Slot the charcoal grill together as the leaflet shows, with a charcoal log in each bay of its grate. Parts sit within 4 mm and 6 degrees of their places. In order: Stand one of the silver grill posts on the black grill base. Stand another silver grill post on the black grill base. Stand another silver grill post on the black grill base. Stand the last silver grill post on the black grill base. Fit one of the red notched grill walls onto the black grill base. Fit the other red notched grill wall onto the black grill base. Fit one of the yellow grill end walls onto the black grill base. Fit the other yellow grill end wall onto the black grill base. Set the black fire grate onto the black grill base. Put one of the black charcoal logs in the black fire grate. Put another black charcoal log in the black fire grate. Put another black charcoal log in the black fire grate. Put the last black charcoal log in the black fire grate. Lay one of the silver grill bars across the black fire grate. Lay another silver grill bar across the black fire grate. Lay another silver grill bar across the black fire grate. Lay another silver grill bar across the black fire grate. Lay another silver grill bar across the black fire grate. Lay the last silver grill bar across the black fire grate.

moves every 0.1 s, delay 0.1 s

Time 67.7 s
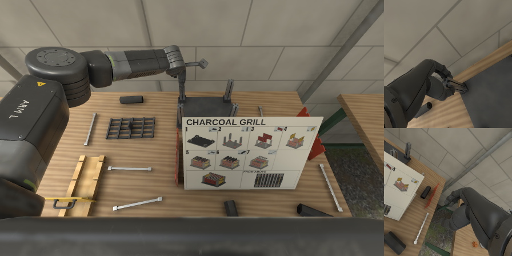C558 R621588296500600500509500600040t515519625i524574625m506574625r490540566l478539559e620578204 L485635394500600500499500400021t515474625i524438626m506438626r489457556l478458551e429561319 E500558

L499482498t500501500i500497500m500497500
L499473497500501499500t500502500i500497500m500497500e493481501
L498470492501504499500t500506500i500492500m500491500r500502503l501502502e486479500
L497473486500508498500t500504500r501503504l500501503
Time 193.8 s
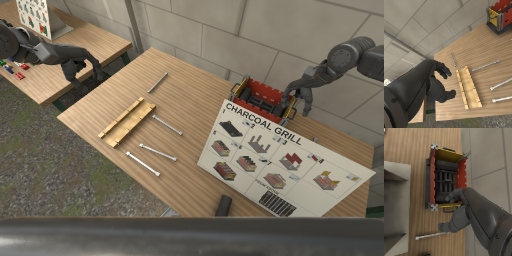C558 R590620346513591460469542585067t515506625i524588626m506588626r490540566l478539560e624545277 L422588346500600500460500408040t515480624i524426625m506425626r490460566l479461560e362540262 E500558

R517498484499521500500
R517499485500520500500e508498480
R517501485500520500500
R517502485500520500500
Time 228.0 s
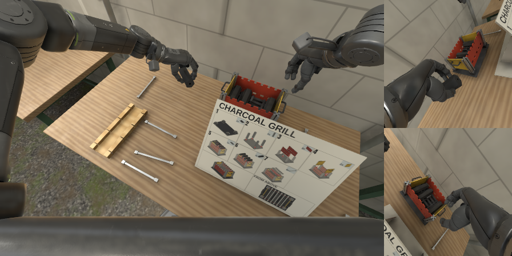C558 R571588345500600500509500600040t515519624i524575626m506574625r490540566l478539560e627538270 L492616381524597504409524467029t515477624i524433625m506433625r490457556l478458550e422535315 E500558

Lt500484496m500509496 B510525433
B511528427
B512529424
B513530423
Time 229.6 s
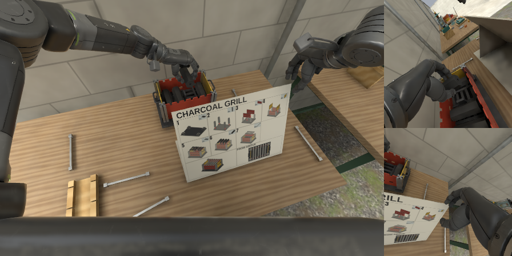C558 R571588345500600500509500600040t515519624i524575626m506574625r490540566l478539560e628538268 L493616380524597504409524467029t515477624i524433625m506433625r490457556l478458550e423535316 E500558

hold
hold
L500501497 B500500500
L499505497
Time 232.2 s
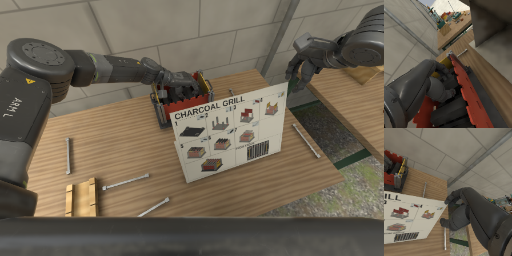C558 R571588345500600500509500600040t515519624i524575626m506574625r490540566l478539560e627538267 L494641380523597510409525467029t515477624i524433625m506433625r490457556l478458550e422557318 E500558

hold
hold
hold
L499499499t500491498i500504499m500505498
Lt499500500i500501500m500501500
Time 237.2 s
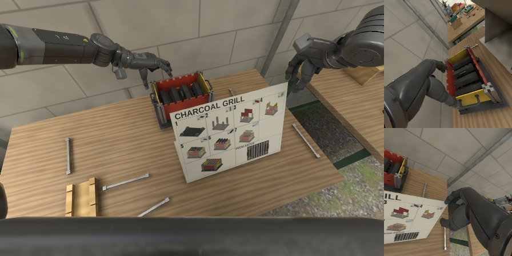C558 R571588345500600500509500600040t515519624i524575626m506574625r490540566l478539560e628538267 L463618380520597512414523454091t515506625i523401625m507401625r490459566l479461560e399537308 E500558

L502499499 B501478456
L505499500500500501500 B500471444
B500468437
B501468438
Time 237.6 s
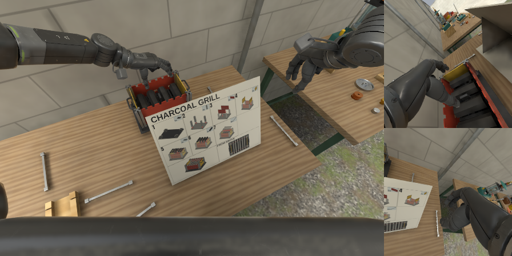C558 R572589345500600500509500600040t515519624i524575626m506574625r490540566l478539560e626538269 L463619380520597512414523454091t515506625i523401625m507401625r490459566l479461560e397537305 E500558

L498498497 B501471444
B500478456
B500487473
hold
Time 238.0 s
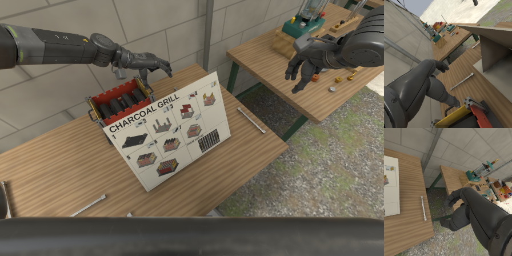C558 R570589345499600500509500600040t515519624i524575626m506574625r490540566l478539560e625538268 L462618380519597512414522454091t515506625i523401625m507400625r490459566l479461560e395537307 E500558

hold
hold
hold
hold
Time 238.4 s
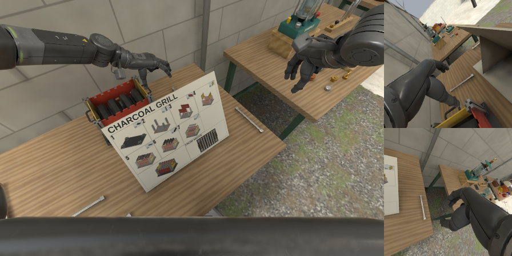C558 R571588345501600500509500600040t515519624i524575626m506574625r490540566l478539560e628538268 L462618380520597512414523454091t515506625i523401625m507400625r490459566l479461560e399538308 E500558

hold
hold
hold
hold
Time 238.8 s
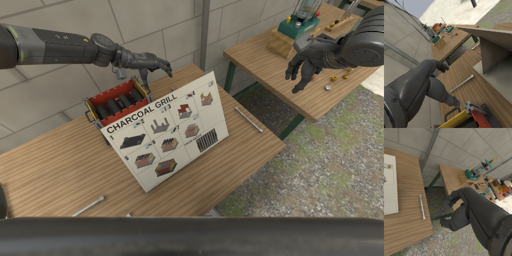C558 R571589345500600500509500600040t515519624i524575626m506574625r490540566l478539560e627538267 L462618380520597512414523454091t515506625i523401625m507400625r490459566l479461560e398537308 E500558

L496498499
L492497499500499500500
L482495500500497500500e489502494
L470493501499496500500e482504489
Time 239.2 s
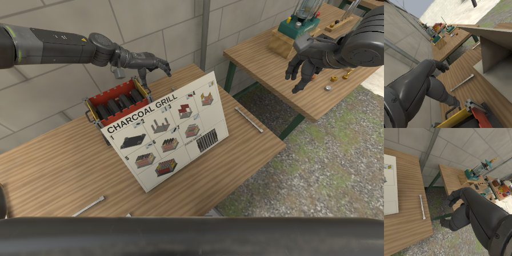C558 R571589345500600500509500600040t515519624i524575626m506574625r490540566l478539560e628538267 L461618380520597512414523454091t515506625i523401625m507400625r490459566l479461560e398537308 E500558

L457493502499494500500e477505485
L449494503499493501500e475508483
L450500502499493501500e478508483
L456505501499494501500
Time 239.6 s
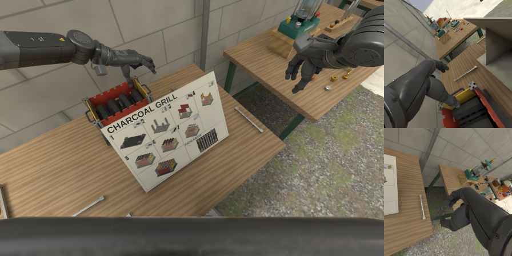C558 R571588345500600500509500600040t515519624i524575626m506574625r490540566l478539560e628538267 L444616382518598512418522447091t515506625i523401625m507400625r490459566l479461560e390539302 E500558

L471509500
L484509500500498500500
L494507500
L498504499
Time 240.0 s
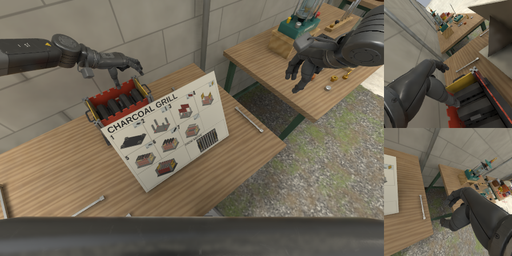C558 R571588345500600500509500600040t515519624i524575626m506574625r490540566l478539560e628538267 L434619382517598512421521443091t515506625i523401625m507400625r490459566l479461560e385542299 E500558

L500501499
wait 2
L501499499
hold
L501499500
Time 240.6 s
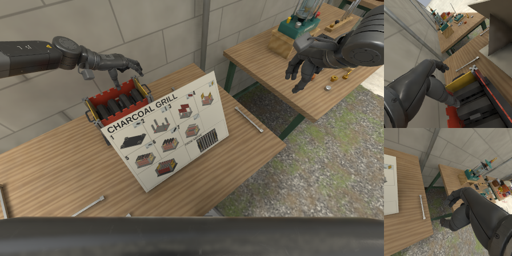C558 R571588345500600500509500600040t515519624i524575626m506574625r490540566l478539560e628538267 L433620382517598513421521442091t515506625i523401625m507400625r490459566l479461560e385543299 E500558

L502499501
L508500505
L517502511
L525504517
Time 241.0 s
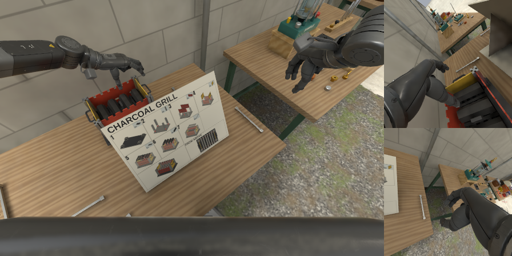C558 R571588345500600500509500600040t515519624i524575626m506574625r490540566l478539560e628538267 L436620384517598512421521443091t515506625i523401625m507400625r490459566l479461560e386543300 E500558

L529505519
L527504518500499500500
L523503515
L515505510
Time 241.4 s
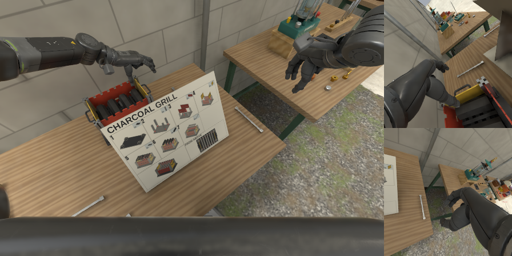C558 R571588345500600500509500600040t515519624i524575626m506574625r490540566l478539560e628538267 L447623392517598512421521442091t515506625i523401625m507400625r490459566l479461560e397547308 E500558

L507510504500500500500
L501516500
L499520500
L500522499
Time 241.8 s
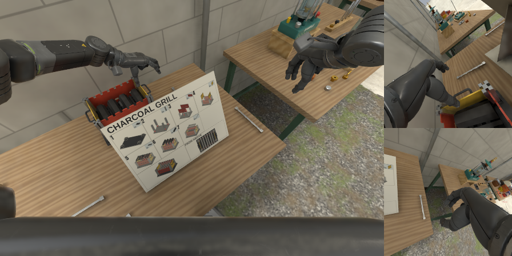C558 R571588345500600500509500600040t515519624i524575626m506574625r490540566l478539560e628538267 L449627393517598512421521442091t515506625i523401625m507400625r490459566l479461560e400550310 E500558

L500521499
L499517499
L499512499t500499500
L500507499
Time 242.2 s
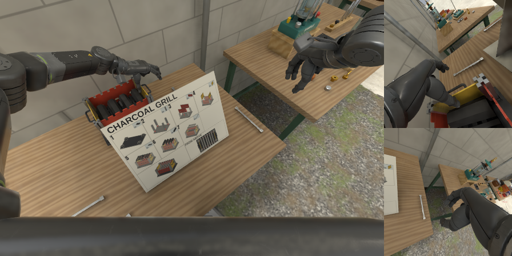C558 R571588345500600500509500600040t515519624i524575626m506574625r490540566l478539560e628538267 L449635393517598512421521442091t515507625i523401625m507400625r490459566l479461560e402556310 E500558

Lt501499499
hold
L498499498
hold
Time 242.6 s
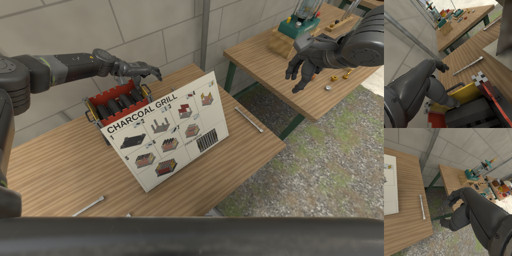C558 R571588345500600500509500600040t515519624i524575626m506574625r490540566l478539560e628538267 L449637393517598512421521442090t515506624i523401625m507400625r490459566l479461560e402558310 E500558

L497499497
Lt500500501
L498499498
L499497499
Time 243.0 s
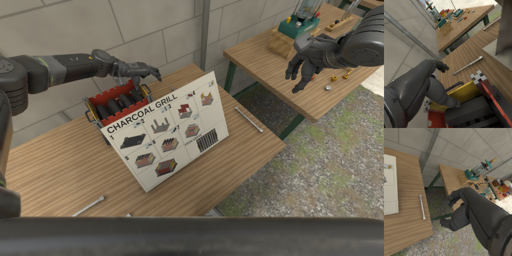C558 R571588345500600500509500600040t515519624i524575626m506574625r490540566l478539560e628538267 L448637393517598512421521442090t515506624i523401625m507400625r490459566l479461560e402558310 E500558

L499495499
L500488499
L500479499
L498471499
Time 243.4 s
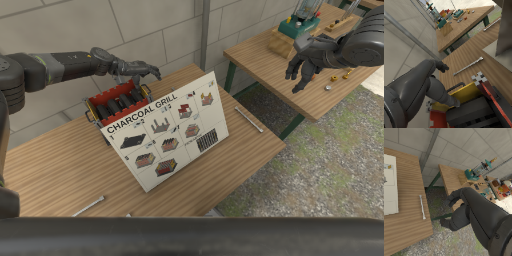C558 R571588345500600500509500600040t515519624i524575626m506574625r490540566l478539560e628538267 L448634393517598512421521442090t515505625i523401625m507400625r490459566l479461560e401556310 E500558

L496468497
L490472491
L481479485
L473487480
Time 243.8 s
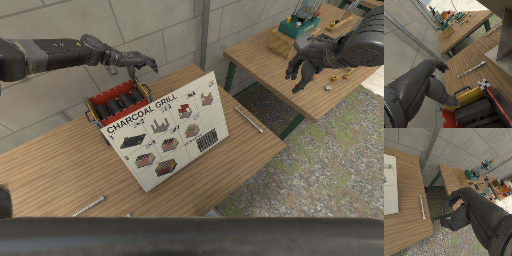C558 R571588345500600500509500600040t515519624i524575626m506574625r490540566l478539560e628538267 L446623391517598512421521442090t515505625i523401625m507400625r490459566l479461560e397548308 E500558

L470490478
L474493480
L482494486
L490497492
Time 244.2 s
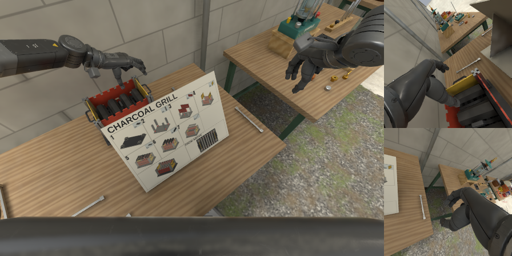C558 R571588345500600500509500600040t515519624i524575626m506574625r490540566l478539560e628538267 L436620384517598512422521442090t515505625i523401625m507400625r490459566l479461560e388543301 E500558

hold
L499499498
hold
hold
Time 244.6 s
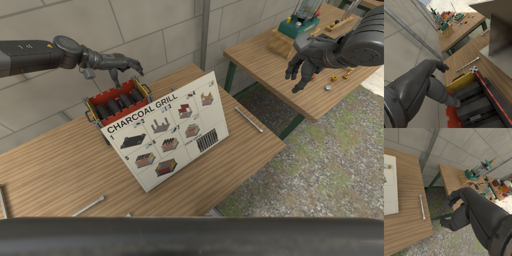C558 R571588345500600500509500600040t515519624i524575626m506574625r490540566l478539560e628538267 L434620382517598512421521442090t515505625i523401625m507400625r490459566l479461560e385543299 E500558

hold
L500497499
L500495499
L501495498
L501496496
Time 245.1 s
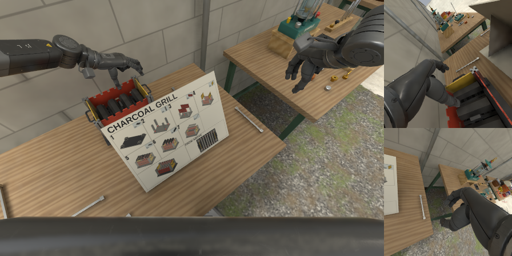C558 R571588345500600500509500600040t515519624i524575626m506574625r490540566l478539560e628538267 L434619382517598512421521442090t515505625i523401625m507400625r490459566l479461560e385542299 E500558

L501499496
L500502497501501500500e497506498
L500504498e498506498
L499503499500500500500e499506500
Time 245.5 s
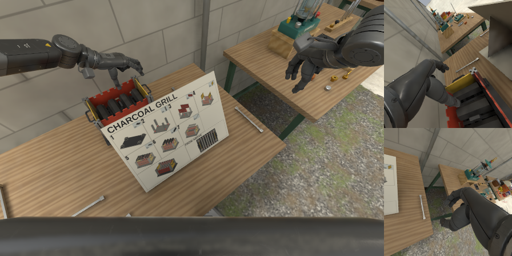C558 R571588345500600500509500600040t515519624i524575626m506574625r490540566l478539560e628538267 L434619381517598512421521442090t515505625i523401625m507400625r490459566l479461560e384542298 E500558

Le501501501
hold
hold
hold
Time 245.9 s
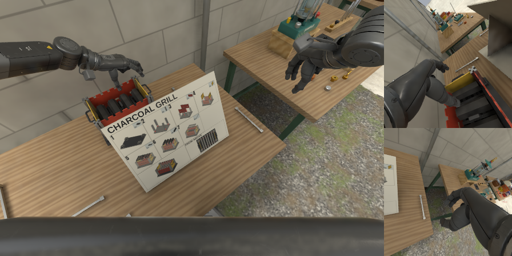C558 R571588345500600500509500600040t515519624i524575626m506574625r490540566l478539560e628538267 L434620381517598512421521442090t515505625i523401625m507400625r490459566l479461560e384543298 E500558

L500499499
hold
L502500500
L508501505
L517502511
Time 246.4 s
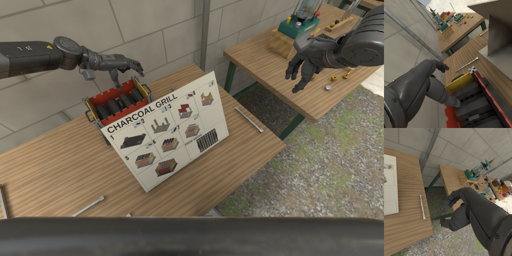C558 R571588345500600500509500600040t515519624i524575626m506574625r490540566l478539560e628538267 L434620382517598512421521442090t515505625i523401625m507400625r490459566l479461560e385543298 E500558

L524504516
L528505519
L527504519
L524504515
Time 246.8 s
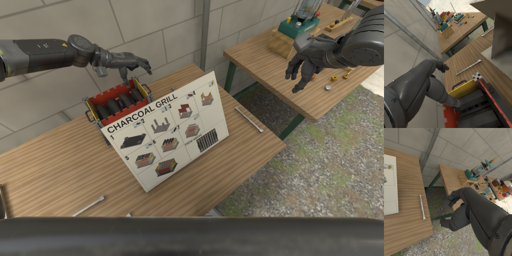C558 R571588345500600500509500600040t515519624i524575626m506574625r490540566l478539560e628538267 L443622388517598512421521442090t515505625i523401625m507400625r490459566l479461560e392545304 E500558

L515506510
L507510504
L501515500
L499520499
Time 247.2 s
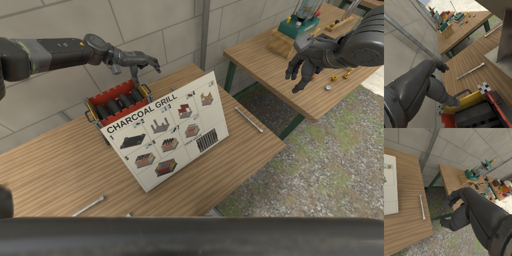C558 R571588345500600500509500600040t515519624i524575626m506574625r490540566l478539560e628538267 L449625392517598512421521442090t515505625i523401625m507400625r490459566l479461560e398549309 E500558

L499522499
L499521499
L500517499
L500512499
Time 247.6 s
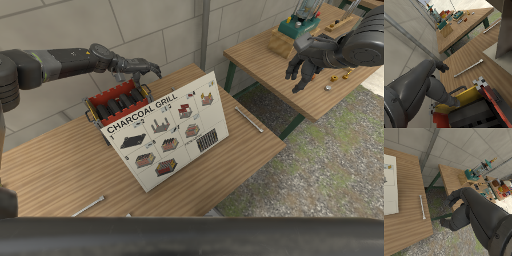C558 R571588345500600500509500600040t515519624i524575626m506574625r490540566l478539560e628538267 L449633392517598512421521442090t515505625i523401625m507400625r490459566l479461560e400555309 E500558

L500506499
L499502499
L499501498
L498500498
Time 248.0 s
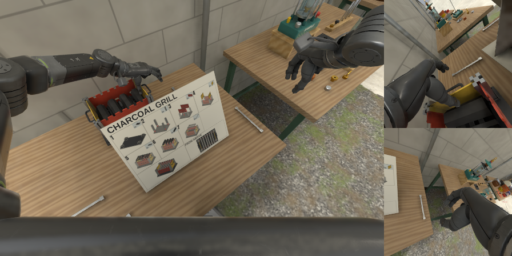C558 R571588345500600500509500600040t515519624i524575626m506574625r490540566l478539560e628538267 L450637392517598512421521442090t515506625i523401625m507400625r490459566l479461560e401558310 E500558

L497499498
L497499498
L498499497
hold
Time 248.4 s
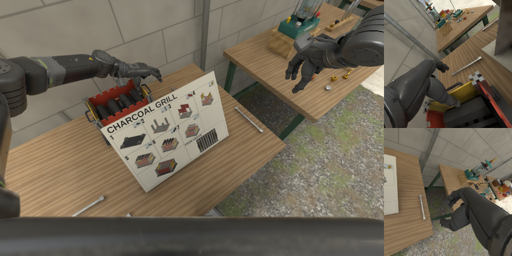C558 R571588345500600500509500600040t515519624i524575626m506574625r490540566l478539560e628538267 L449637392517598512421521442089t515505625i523401625m507400625r490459566l479461560e400558309 E500558

L499497499t499501499
L499494500
L500487500
L500479499
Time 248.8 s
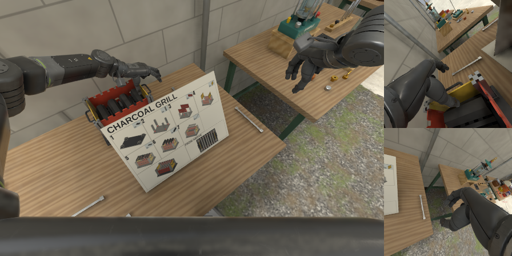C558 R571588345500600500509500600040t515519624i524575626m506574625r490540566l478539560e628538267 L449636392517598512421521442090t515505624i523401625m507400625r490459566l479461560e400558309 E500558

L499471498
L496468496t500500501
L489472491
L481480485
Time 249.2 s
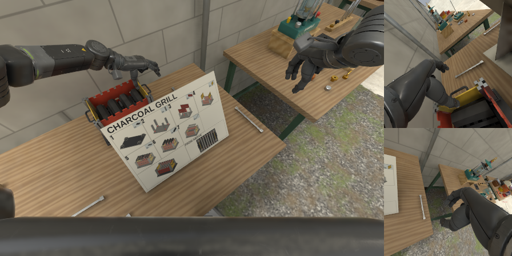C558 R571588345500600500509500600040t515519624i524575626m506574625r490540566l478539560e628538267 L448627391517598512421521442091t515506624i523401625m507400625r490459566l479461560e397550308 E500558

L474487480500500500500
L471490478
L474492481
L482495486
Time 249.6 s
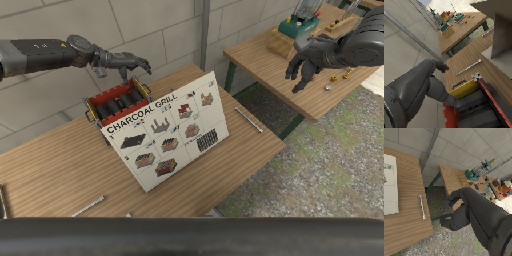C558 R571588345500600500509500600040t515519624i524575626m506574625r490540566l478539560e628538267 L440621385517598513421521442090t515506625i523401625m507400625r490459566l479461560e388544301 E500558

L490497492
hold
hold
hold
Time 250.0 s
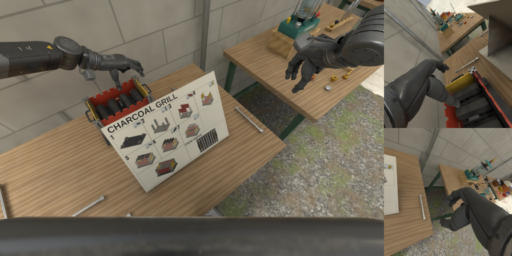C558 R571588346500600500509500600040t515519624i524575626m506574625r490540566l478539560e628538267 L435620381517598513421521442090t515506625i523401625m507400625r490459566l479461560e384543298 E500558

hold
hold
L502499500
L506500503
L515503510
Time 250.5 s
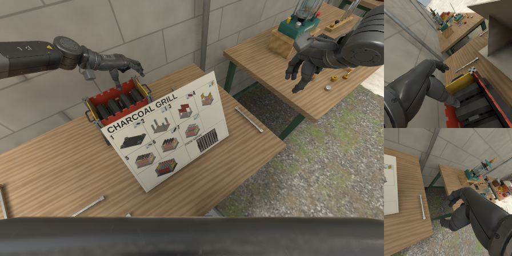C558 R571588345500600500509500600040t515519624i524575626m506574625r490540566l478539560e628538267 L435619381517598512421521442090t515506625i523401625m507400625r490459566l479461560e385543298 E500558

L522505516
L528507520
L528506521
L523506516
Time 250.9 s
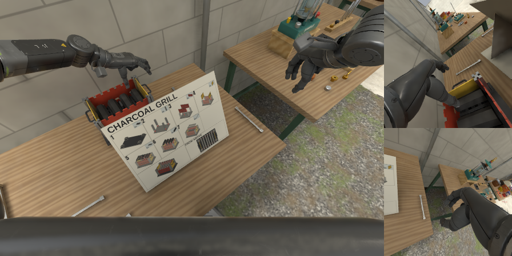C558 R571588345500600500509500600040t515519624i524575626m506574625r490540566l478539560e628538267 L442622387517598512421521442090t515506625i523401625m507400625r490459566l479461560e391546304 E500558

L515505511
L507509504
L502514501
L499521499
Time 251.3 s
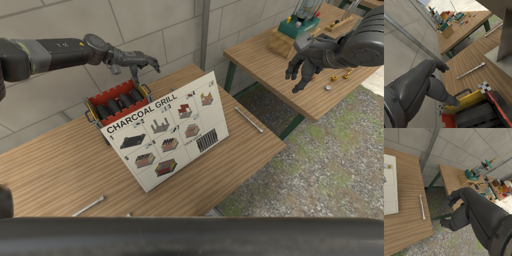C558 R571588345500600500509500600040t515519624i524575626m506574625r490540566l478539560e628538267 L449625392517598512421521442090t515506625i523401625m507400625r490459566l479461560e398549309 E500558

L499523499
L500521499
L500517499
L500512499
